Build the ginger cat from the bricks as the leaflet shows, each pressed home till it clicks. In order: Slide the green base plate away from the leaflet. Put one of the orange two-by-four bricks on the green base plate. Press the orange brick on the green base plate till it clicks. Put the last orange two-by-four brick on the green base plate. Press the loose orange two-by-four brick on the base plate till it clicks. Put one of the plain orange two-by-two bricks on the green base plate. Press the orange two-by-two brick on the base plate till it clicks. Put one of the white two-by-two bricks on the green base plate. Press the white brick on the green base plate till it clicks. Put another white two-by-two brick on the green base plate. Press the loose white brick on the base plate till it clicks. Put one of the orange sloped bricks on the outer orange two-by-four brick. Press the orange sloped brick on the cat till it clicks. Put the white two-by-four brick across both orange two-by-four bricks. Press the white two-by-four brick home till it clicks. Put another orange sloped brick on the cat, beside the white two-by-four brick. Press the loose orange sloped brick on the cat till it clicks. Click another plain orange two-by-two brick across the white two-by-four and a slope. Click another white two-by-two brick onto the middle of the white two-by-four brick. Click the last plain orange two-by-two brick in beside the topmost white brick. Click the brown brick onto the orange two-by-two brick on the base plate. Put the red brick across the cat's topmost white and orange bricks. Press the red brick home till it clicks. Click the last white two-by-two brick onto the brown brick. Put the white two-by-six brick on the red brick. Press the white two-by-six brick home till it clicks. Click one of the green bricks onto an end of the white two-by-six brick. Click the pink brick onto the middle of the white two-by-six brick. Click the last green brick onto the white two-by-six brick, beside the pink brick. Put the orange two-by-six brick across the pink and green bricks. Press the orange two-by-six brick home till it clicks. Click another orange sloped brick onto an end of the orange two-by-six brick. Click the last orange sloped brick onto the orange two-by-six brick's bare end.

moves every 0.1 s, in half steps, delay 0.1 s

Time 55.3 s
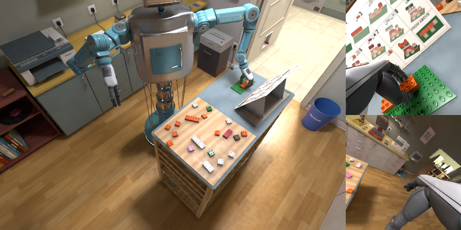C553 R434663402500600500526500404096t515488623i521606624m504606625e379661453 L632767521500600500429500570031t514478625i524433626m507432625e615649557

L502468498t500505500i500493500m500494500
L508460494t500510500i500488500m500490500
L521470479t501507500m500491500
L534488468
L529502472i499498500
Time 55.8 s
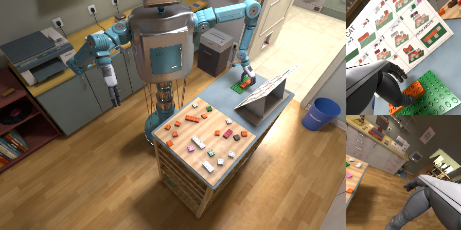C553 R434663402500600500526500404096t515488623i521606624m504606625e379661453 L634759519500600500429500570050t514486625i524422626m507422625e614642555

L515510485
L506516494
L502520498
L500522500
L502522500
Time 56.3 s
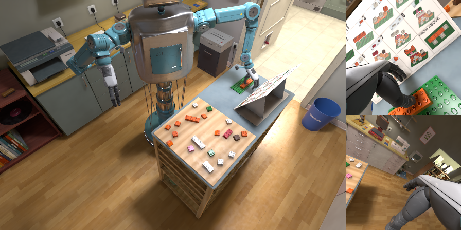C553 R434663402500600500526500404096t515488623i521606624m504606625e379661453 L638762515500600501429499570053t515487624i523420626m507420625e615646556

L500526500t500498500
L500532502
Lt501496500
L498526506
L498526506t502493501
